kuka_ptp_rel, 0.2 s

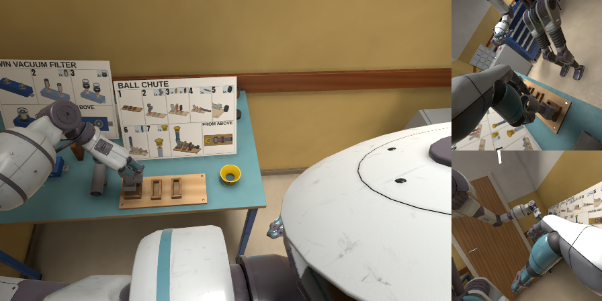R joints -27 35 -3 131 115 -66 -27, 184 -75 999, -52 79 -32, 70 61 37, 119, tips 21 -14 152, 30 130 154, 6 130 154. L joints 36 69 -39 102 110 -78 -106, 505 380 962, 22 -12 -97, 50 87 0, 41, tips 21 -25 153, 30 -86 154, 6 -87 154. Torso joints 569. Base. Camera -41 171 1803, 57 -11 -81, -12 -99 5

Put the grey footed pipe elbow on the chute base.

R: PTP_REL {A1 -0.09, A2 0.00, A3 0.00, A4 0.08, A5 -0.05, A6 0.03, A7 -0.03}
L: PTP_REL {A1 -0.01, A2 -0.16, A3 -0.03, A4 -0.50, A5 0.32, A6 -0.58, A7 -0.46}
L: GRIP(25.8)
